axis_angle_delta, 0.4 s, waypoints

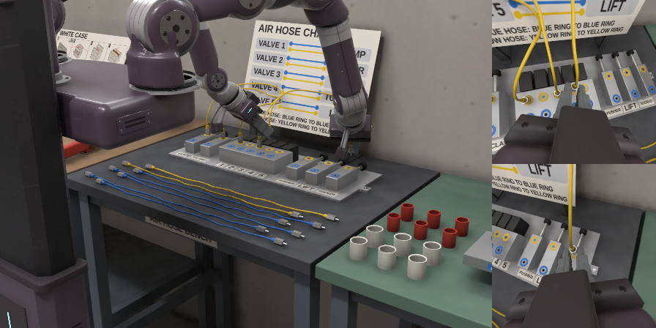R 606 -264 103, 61 31 -73, 47 -88 1, 13. L 588 -12 106, 64 -25 -73, -37 -93 0, 13. Base. Camera -730 -1020 621, 73 59 -34, 63 -78 -2

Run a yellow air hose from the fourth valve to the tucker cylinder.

right position: 0.2 0.0 -2.3; rotation: -0.93 -0.22 -0.29 0.4; gripper: 0.0
left position: 0.1 0.0 -1.7; rotation: 0.11 -0.96 0.24 0.2; gripper: 0.0
base: 0.0 0.0 0.0
